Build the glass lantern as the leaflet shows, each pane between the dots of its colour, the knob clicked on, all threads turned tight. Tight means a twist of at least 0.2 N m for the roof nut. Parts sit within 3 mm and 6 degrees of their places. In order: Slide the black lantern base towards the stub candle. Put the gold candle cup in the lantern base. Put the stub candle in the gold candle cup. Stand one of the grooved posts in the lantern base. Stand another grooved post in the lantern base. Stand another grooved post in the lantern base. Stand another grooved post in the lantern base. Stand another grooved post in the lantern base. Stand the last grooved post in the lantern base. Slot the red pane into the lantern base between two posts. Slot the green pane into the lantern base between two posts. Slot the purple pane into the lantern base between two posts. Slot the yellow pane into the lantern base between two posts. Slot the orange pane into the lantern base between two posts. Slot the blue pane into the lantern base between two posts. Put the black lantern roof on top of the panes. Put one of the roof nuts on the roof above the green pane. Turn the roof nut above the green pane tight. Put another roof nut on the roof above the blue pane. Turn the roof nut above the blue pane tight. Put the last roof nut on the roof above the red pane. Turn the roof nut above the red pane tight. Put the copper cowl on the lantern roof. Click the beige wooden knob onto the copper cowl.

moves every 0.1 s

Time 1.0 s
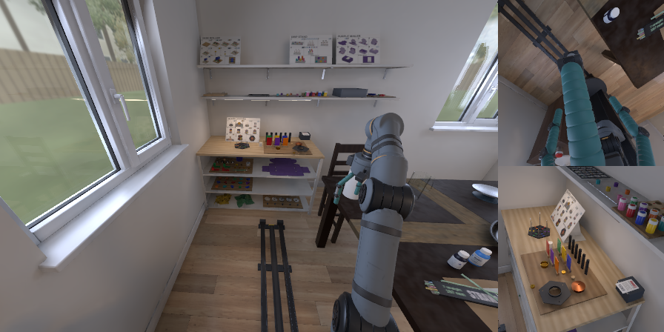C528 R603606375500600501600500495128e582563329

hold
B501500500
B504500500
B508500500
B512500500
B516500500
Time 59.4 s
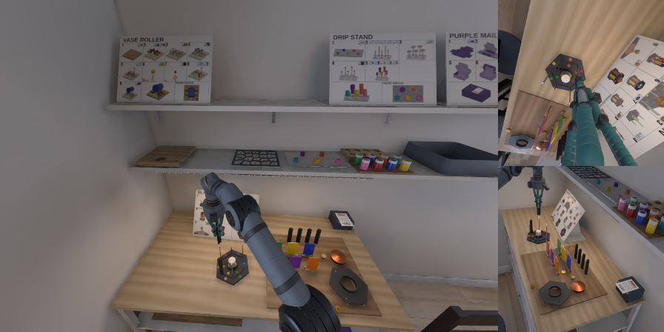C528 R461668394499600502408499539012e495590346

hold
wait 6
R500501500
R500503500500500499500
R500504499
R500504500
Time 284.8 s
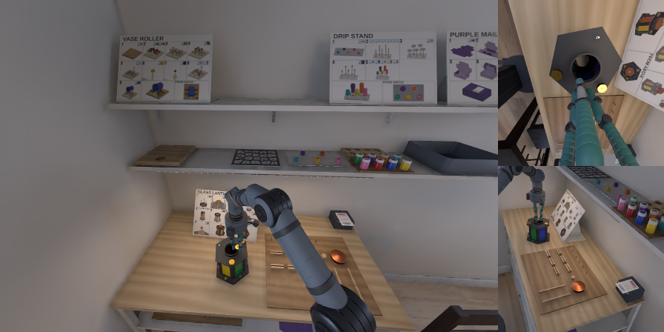C528 R483680385499600500431499572024e517581342

R453490520501465500500
R457491517501469500500
R463492515501473500500
R471494513501478501500
R479498510501483501500
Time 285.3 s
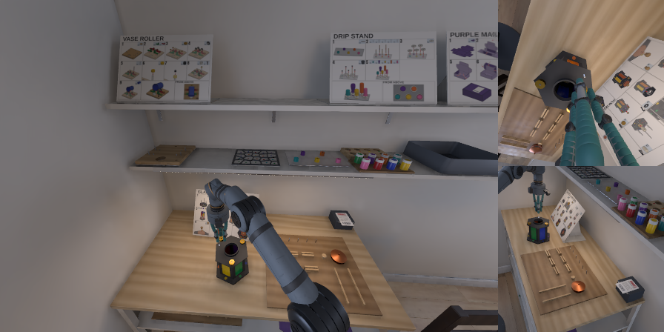C528 R463675394499600500404499529024e499592347

R488502506501490500500
R495505502
R499504501
R500501501500500501500
R500500500
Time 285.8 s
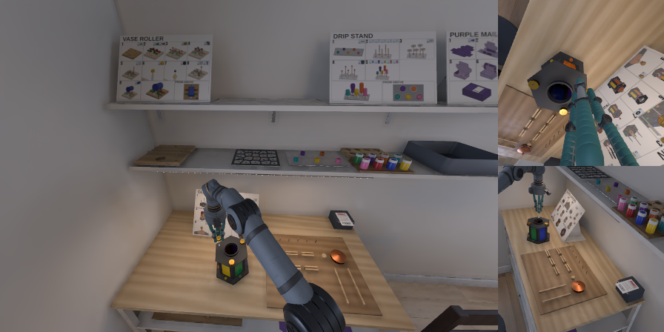C528 R461677395499600501403499523024e496595347

hold
hold
hold
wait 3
R500508500
R500516500
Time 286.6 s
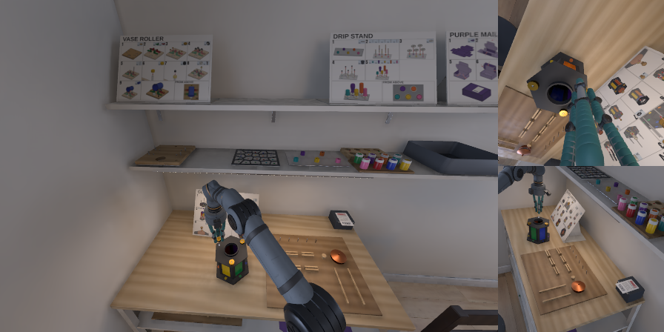C528 R461678395499600501403499524024e496596348

R500517500
R500512500
R500506500
hold
hold
hold
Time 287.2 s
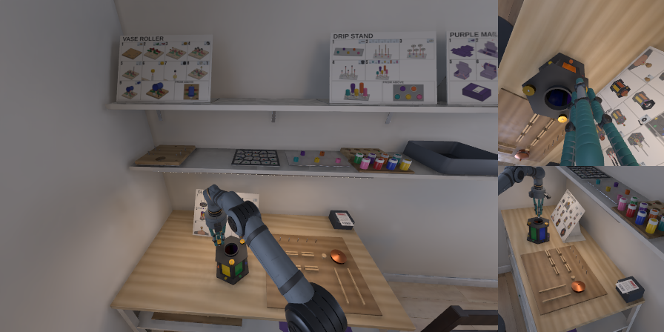C528 R461684395499600501403499524024e496598348

R500502500
R500505500
R500506500
R500505500
R500505500
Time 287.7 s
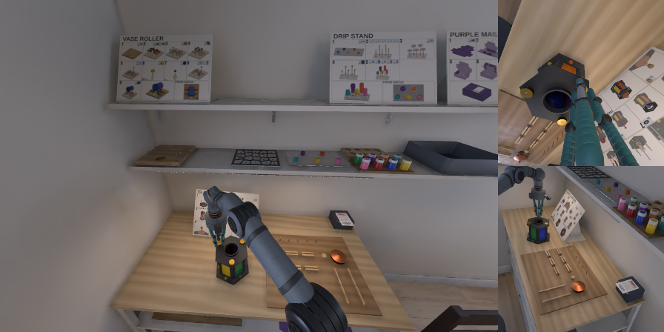C528 R461686395499600501403499524024e496599348

R500505500
R500504500
R501504500
R500500500
hold
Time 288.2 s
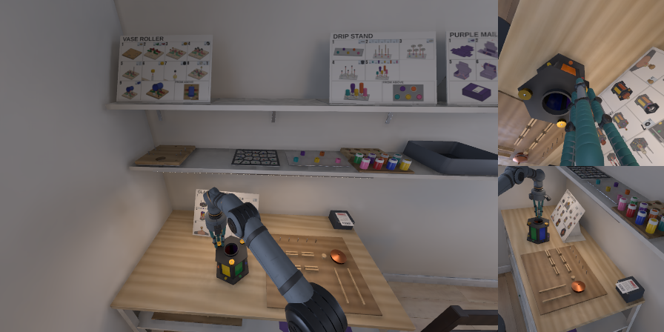C528 R461688395499600501403499524024e496600349

hold
R501500500
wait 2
R501500500500524499500
R501500500500549499500
R501500500500558500500
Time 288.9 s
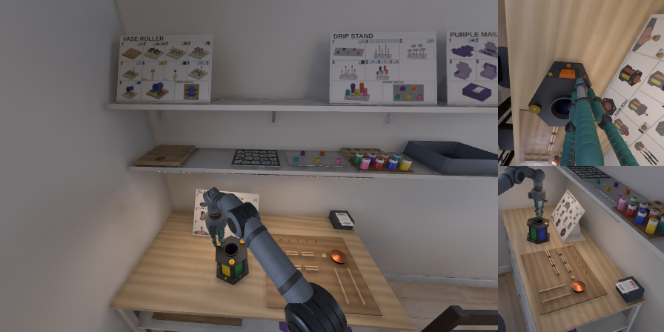C528 R461688395499600501424499565024e496600349

R501500500500559500500
R501500500500560500500
R501500500500559500500
R500500500500559500500
R500500500500559500500
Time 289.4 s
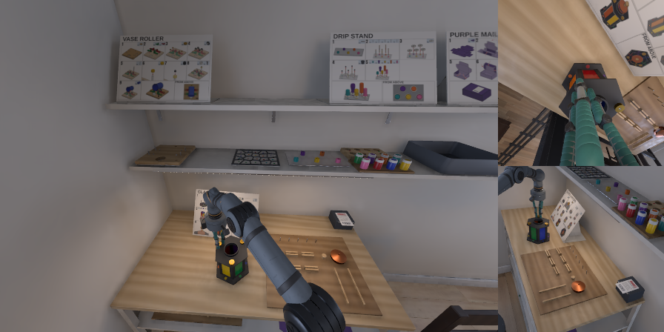C528 R461688395500600501525499597024e495600349

R500500500500559500500e501502500
R500500500500559500500
R500500501500559500500
R500500501500559500500
R500500501501559500500
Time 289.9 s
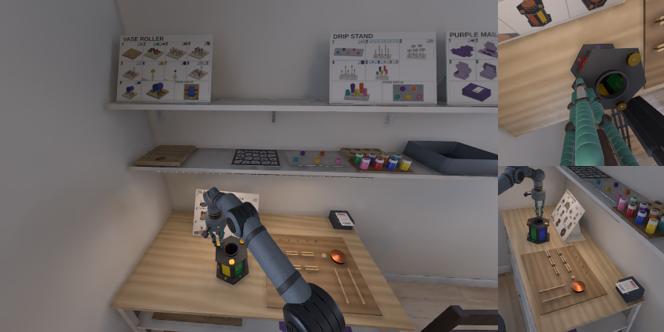C528 R461688395500600500595500532024e495600349

R500500501501559500500
R500500501501558500500
R500500501501559500500e501501500
R500500501501560500500
R501500501501559500500
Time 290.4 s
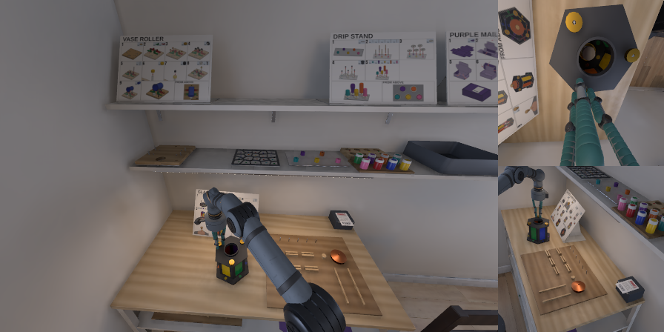C528 R461688394499600501562501422024e495600349

R501500501501558500500
R501500501500560500500
R501500501500560500500
R501500501500559500500
R501500501500559500500
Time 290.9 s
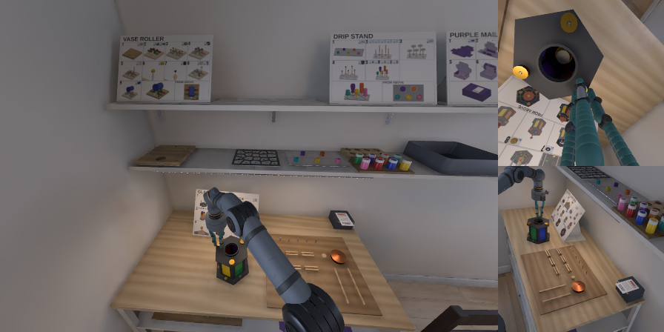C528 R461688395499600501457500410024e495599349

R501500501500554499500e500501499
R501500501500534499500
R501500501500512500500
hold
hold
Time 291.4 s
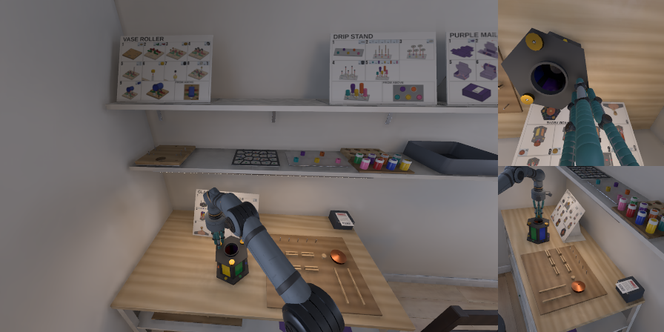C528 R461688395499600501424500435024e495599349

R501500500500500500510
R501500500500500500507
hold
hold
R499500499500495500500
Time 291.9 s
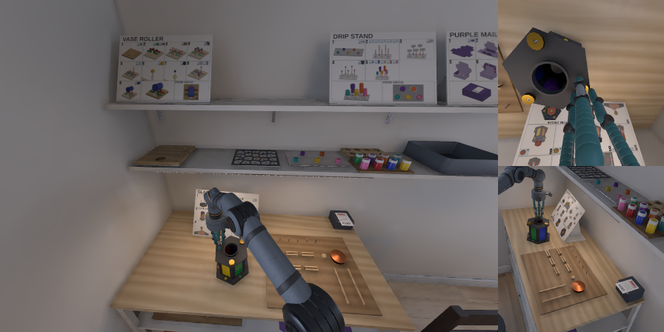C528 R461688395499600501424500435031e495599349

R499500500500475500500
R500500500500453500500
R500500500500443500500
R500500500500442500500
R500500500500441500500
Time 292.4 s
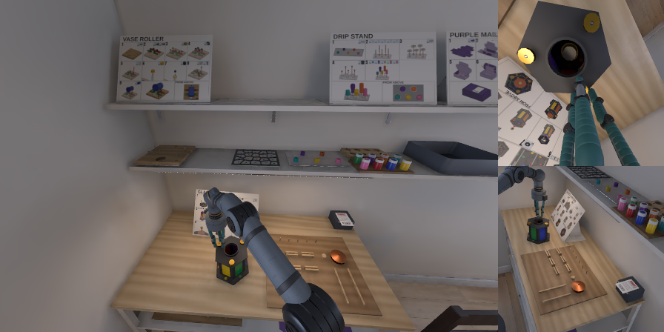C528 R461688395499600501505501400031e495599349

R500500500500440500500
R500500500500441500500
R500500500500442500500
R500500500500441500500
R500500500500440500500e502503500
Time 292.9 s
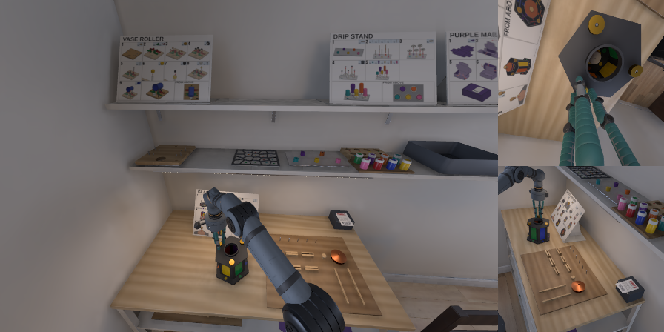C528 R461688395500600501592501461031e495599349

R500500500500441500500
R500500500500442500500
R500500500500442500500
R500500500499441500500
R500500500499441500500
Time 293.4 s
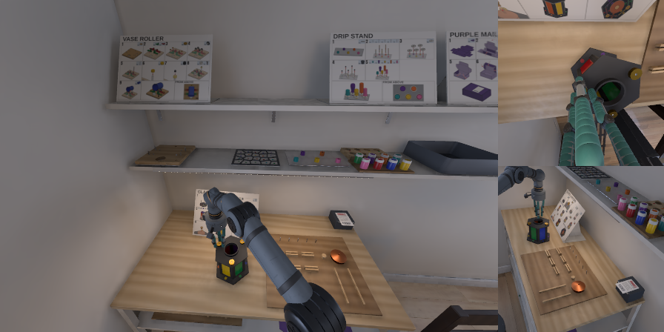C528 R461688395499600501583500556031e495600349

R500500500500441500500
R501500500500441500500
R501500500500441499500
R500500500500441499500
R499500500500441500500
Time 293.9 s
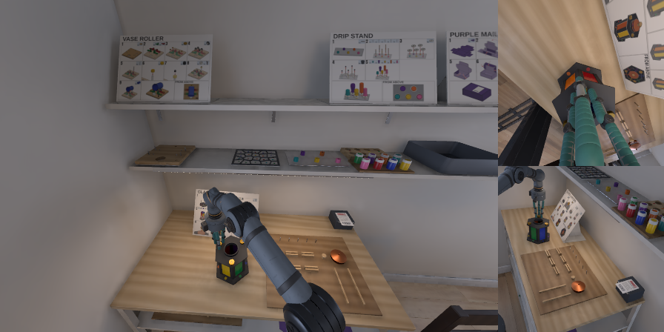C528 R461688395500600501475499597031e495600349

R500500500500442500500
R501500500500442500500
R500500500500441500500
R500500500500445500488
R500500500500466500500e501503501
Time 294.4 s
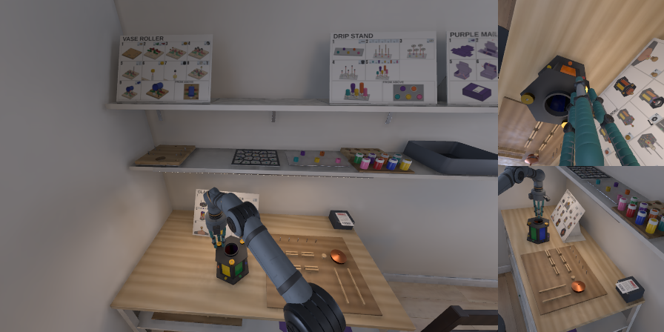C528 R461688395499600501404499527028e495599349

R500500500500488500500
hold
hold
hold
R500500500500525500500
R500500500500550500500
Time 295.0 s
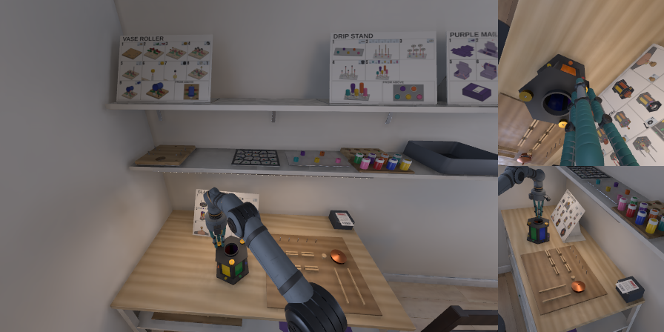C528 R461688395499600501407499536024e496600349

R500500500500559500500
R500500500500559500500
R500500500500559500500
R500500500500559500500e501503500
R500500500500558500500
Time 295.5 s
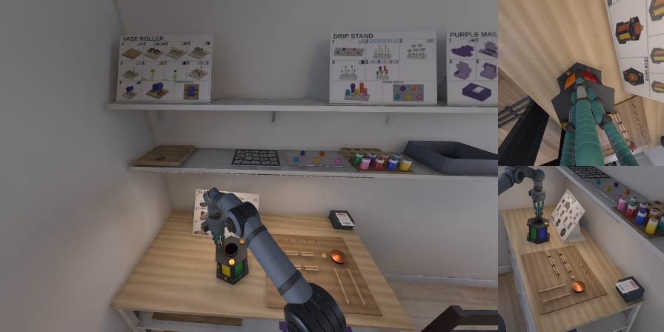C528 R461688395500600501492499600024e496600349

R500500501500558500500
R500500501500559500500
R500500501500559500500
R500500501500559501500
R500500501501560500500
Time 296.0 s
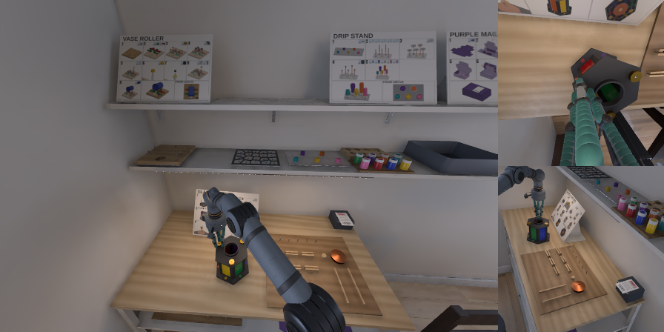C528 R461687395500600501579500561024e495600349

R500500501501559500500
R500500501501559500500
R501500501500559500500
R501500501500559500500e502501500
R501500501501559500500
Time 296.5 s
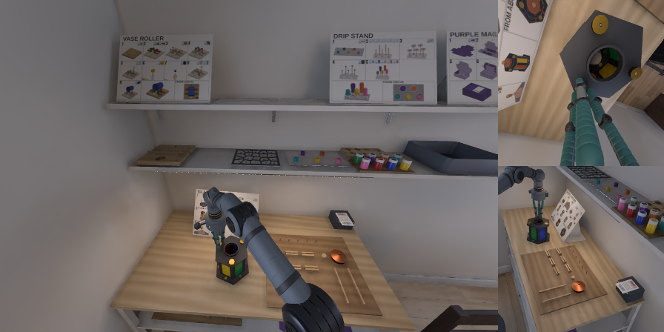C528 R461688395500600500584501446024e495600349

R501500501501559500500
R501500500501559500500
R501500500500559500500
R501500500500559500500
R501500500500560500500e501501500
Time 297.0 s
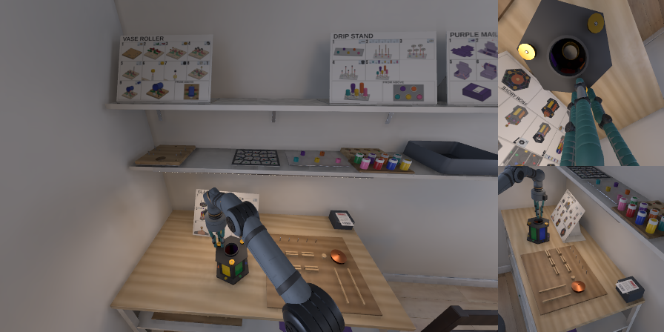C528 R461688395499600501489501401024e495599348

R501500500500559500500
R501500500500554500500
R501500500500534500500
R501500500500513500500
hold
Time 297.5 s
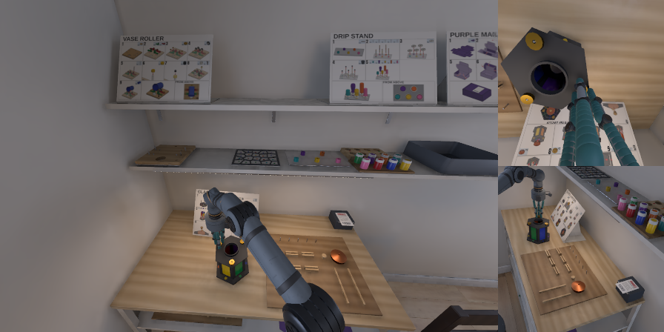C528 R461688395499600501424500435024e495599349

hold
R501500500500499500510
R501500500500499500506
hold
hold
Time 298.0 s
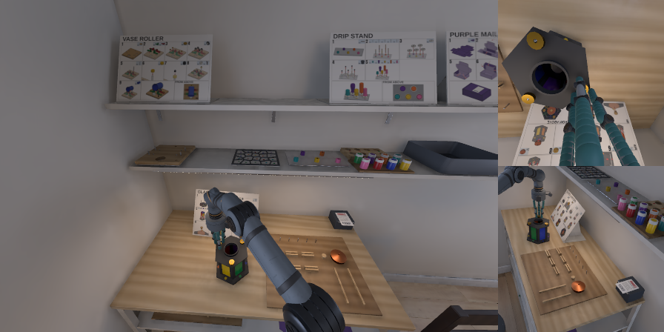C528 R461688395499600501424500435030e495599349

R498500499500496500500
R499500499500476500500
R500500499500453499500
R500500500500443499500
R500500500500442500500
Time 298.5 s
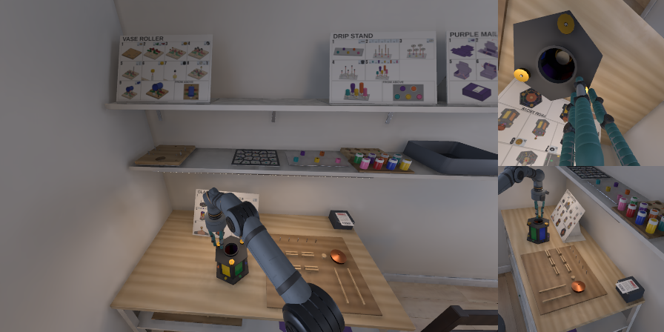C528 R461688395500600501472501404030e495599348

R500501500500441500500
R500500500500441500500
R500500500499441500500
R500500500499441500500
R500500500500441500500
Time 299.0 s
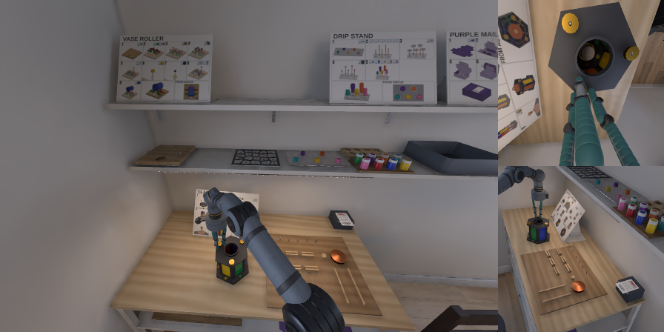C528 R461688394500600501574501433030e495599349

R500500501500441500500
R500500500500442500500e502503500
R500500500500441500500
R501500500500440500500
R500500500500441500500
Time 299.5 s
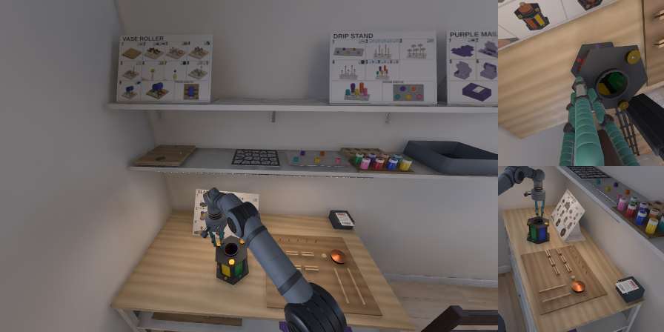C528 R461688395499600501593500537030e495600348

R499500500500442500500
R500500500500441500500
R501500500500440499500
R500500500500441499500
R499500500500441500500
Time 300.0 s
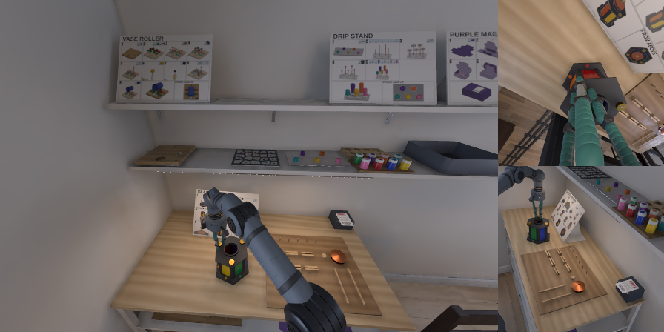C528 R461688395499600501508499600030e495599348

R500500500500442500500
R501500500500441499500
R500500500500441499500
R500500500499440500500
R500500500499445500489e502504501
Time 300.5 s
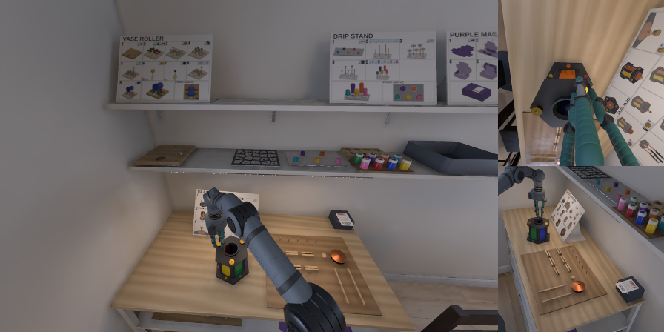C528 R461688395499600501414499551030e495599349

R501500501500466500500
hold
hold
hold
R500500501500500500494
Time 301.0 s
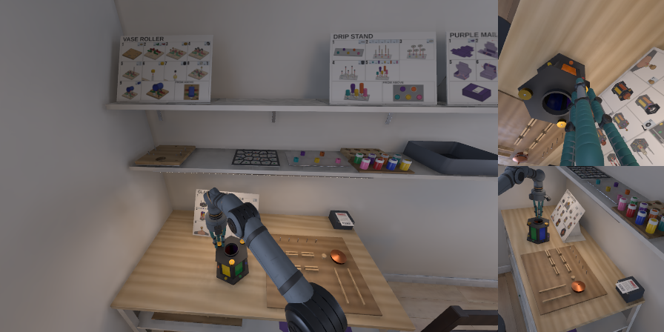C528 R461688395499600501403499523024e496601349

hold
hold
R500500500501525500500
R500500500501550500500
R500500501500559500500
R500500501499559500500
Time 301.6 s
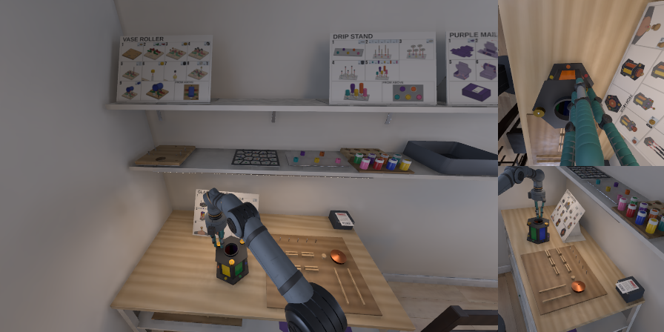C528 R461688395500600501432499573024e495600349

R500500501500559500500
R500500501501558500500
R500500501500558500500e501502500
R501500501500559500500
R501500501500559500500
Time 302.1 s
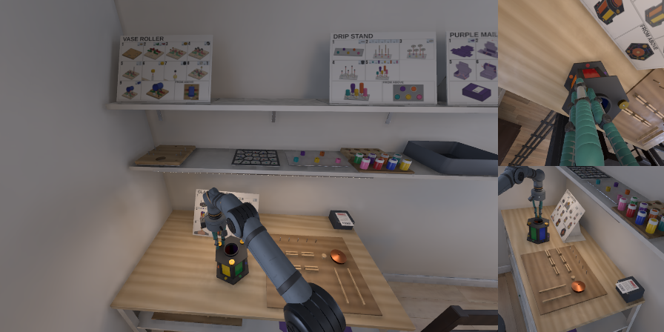C528 R461688394500600501535500594024e495600349

R501500501501559500500
R501500501501559500500
R501500500501559500500
R501500500500558500500e503501499
R501500500500559500500
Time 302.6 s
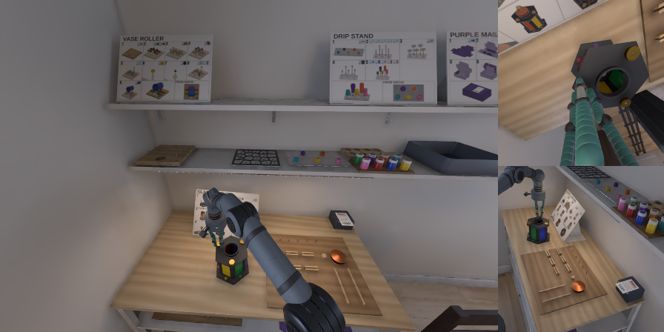C528 R461688395500600501598500521024e495600348

R501500500500559500500
R501500500500559500500
R501500500500559500500
R501500500500559500500
R501500499500559500500
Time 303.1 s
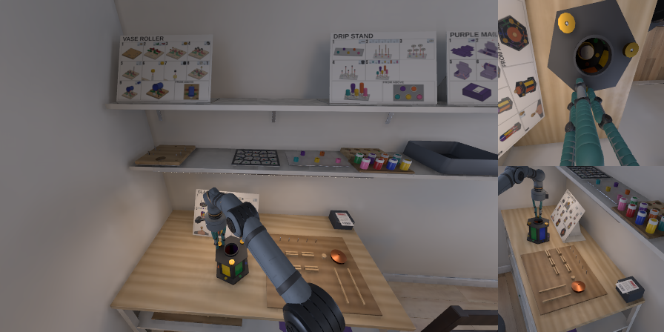C528 R461688395499600501553501415024e495600349

R500500499501559500500
R500500499500559500500
R500500499500559500500e500502500
R500500499500559500500
R500500499500555500500
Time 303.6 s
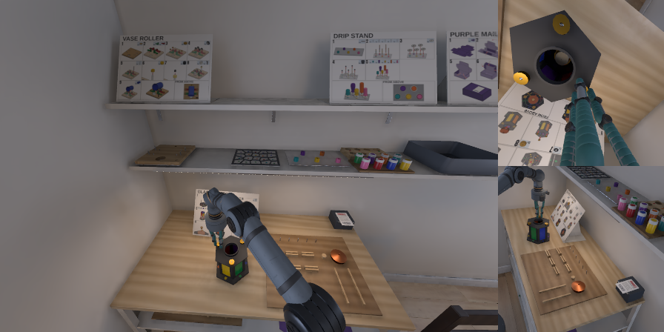C528 R461688395499600501457501410024e495599348

R500500499500534500500
R500500499500512500500
hold
hold
R499500500499500500510
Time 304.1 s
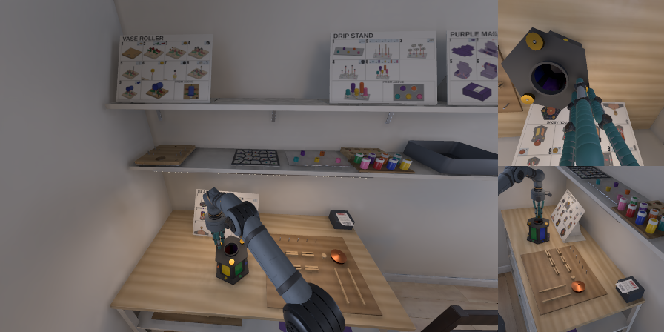C528 R461688394500600502424501435024e495599348

R499500500499500500506
R499500500500500500500
hold
R501500500500496500500
R501500500500475500500
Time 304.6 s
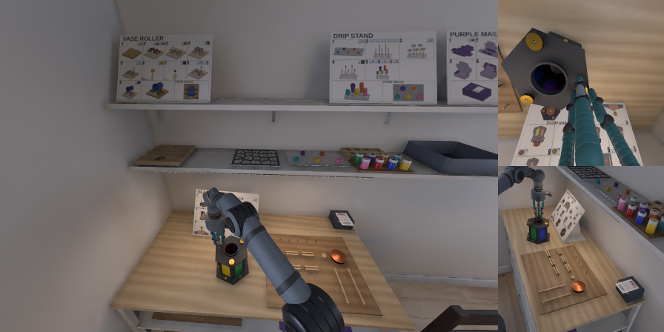C528 R461688394500600501425500433030e495599349

R500500500500453500500
R500499500500443500500
R500500500500442500500
R500500500500441500500
R500500500500441500500
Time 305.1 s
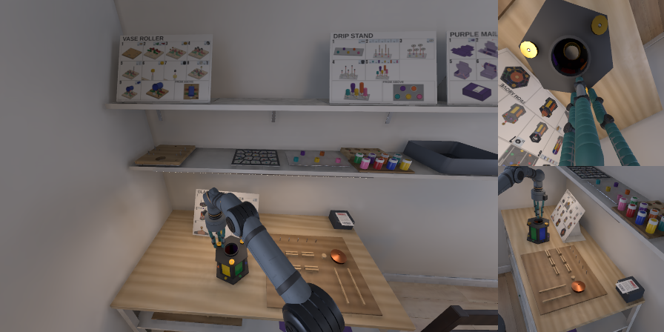C528 R461688394500600501516501401030e495599348

R500500500500441500500
R500500500500441500500
R500500500500441500500
R500500500499441500500
R500500500499441500500
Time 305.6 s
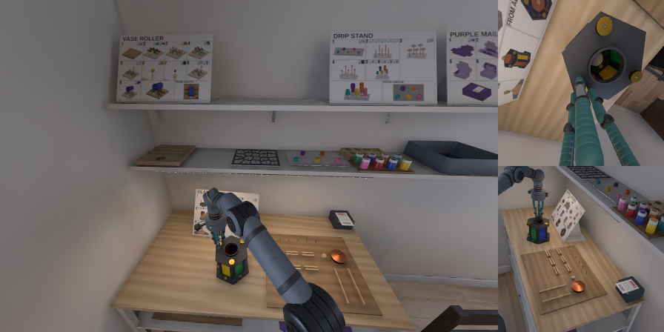C528 R461688394499600501596501472030e495599348

R500501500500442500500
R500500500500441500500e502503500
R501500500500441500500
R501500501500442500500
R500500500500441500500
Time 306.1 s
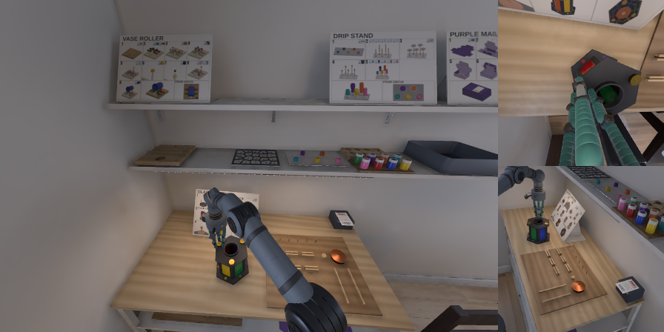C528 R461688395499600501576500565030e496600349

R499500500500441499500
R500500500500441499500
R500500500500441500500
R501500500500441500500
R501500500500441500500
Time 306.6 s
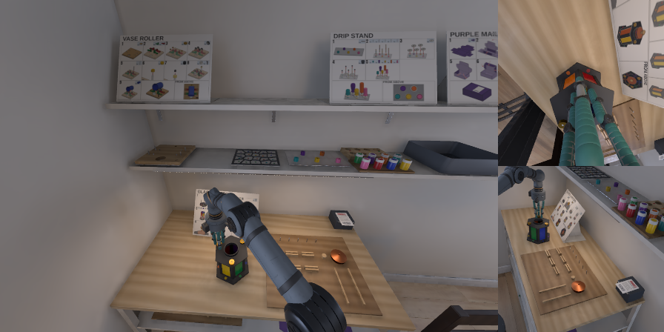C528 R461688395499600501475499597030e496599348

R500500500500442499500
R500500500500441499500
R499500500500445500489
R500500500500466500500
R501500500500488500500
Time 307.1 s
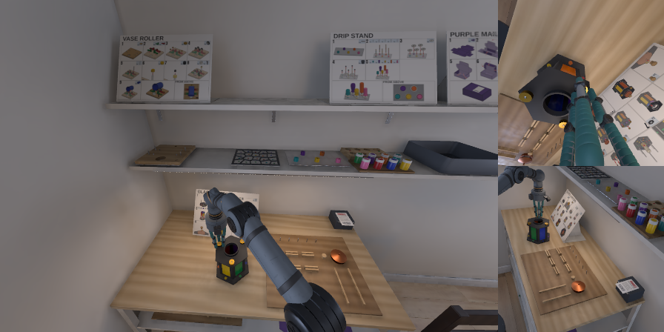C528 R461688394499600501403499525026e495599348

hold
hold
R501500500500500500494
hold
hold
R501500501500525500500e502504501
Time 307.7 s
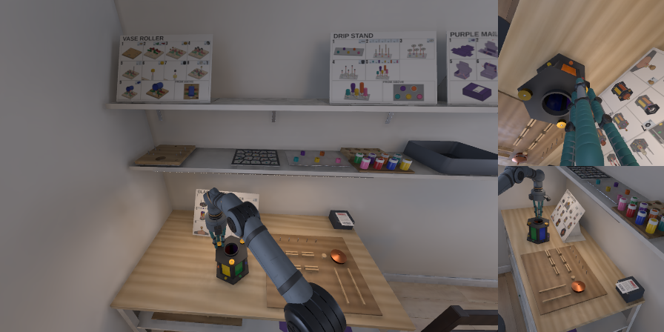C528 R461688394499600501404499528024e496599348

R501500501500550500500
R501500501500558500500
R501500500500558500500
R501500500500559500500
R501500500500559500500
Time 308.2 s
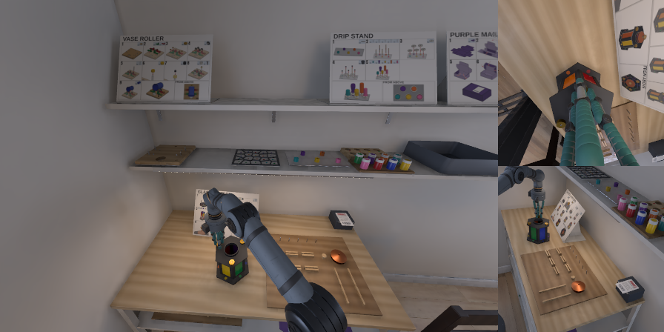C528 R461688394499600501480499598024e496600348

R501500500500559500500
R501500500500560500500
R501500500500559500500
R501500500500558500500
R501500500500558500500e503502499
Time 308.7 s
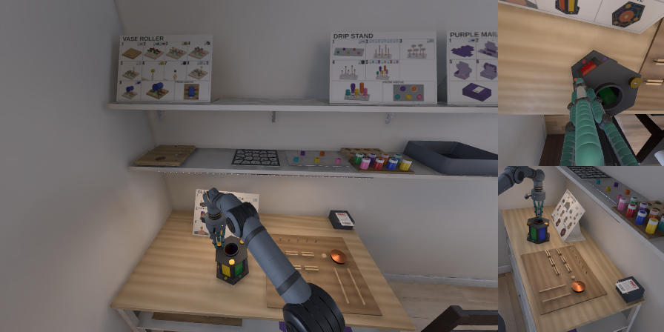C528 R461688395500600501572499569024e495600348

R501500500500559500500
R501500500500559501500
R501500500501559500500
R501500500500559500500
R500500500500559500500
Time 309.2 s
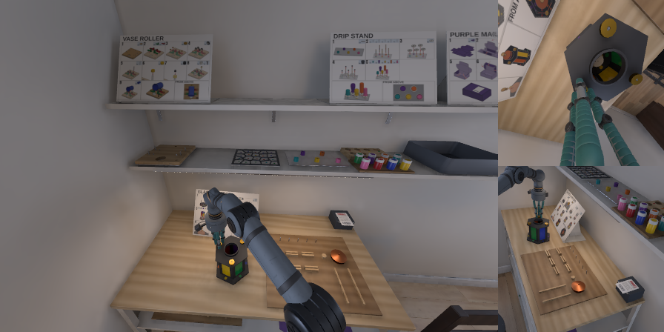C528 R461688395499600501590501456024e495600349

R500500500500559500500
R500500500500559500500
R500500500500558500500
R500500500500558500500e501501500
R500500500500559500500
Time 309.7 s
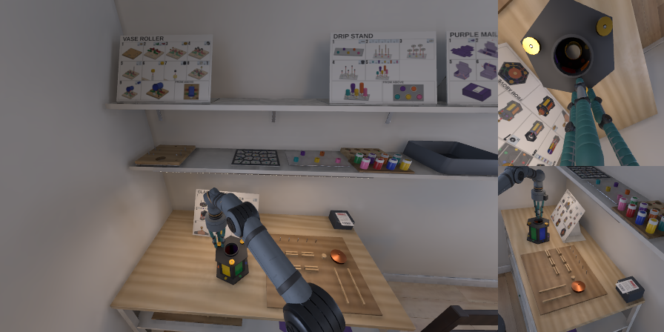C528 R461688395499600501501501400024e495600349

R500500500500560500500
R500500500500560500500
R500500500500555500500
R500500500500534500500
hold
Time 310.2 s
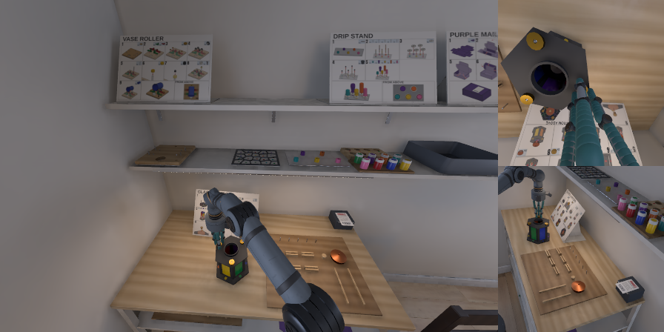C528 R461688395499600501425500434024e495599349

R500500501500502500500
hold
hold
R500500501500500500510
R500500501500500500506
hold
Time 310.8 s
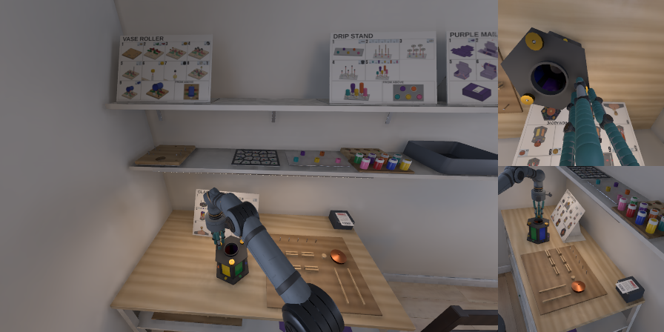C528 R461688395499600501424500435030e495599349

hold
R500500499500496500500
R500500499500477500500
R500500500500456500500
R500500500500447500500
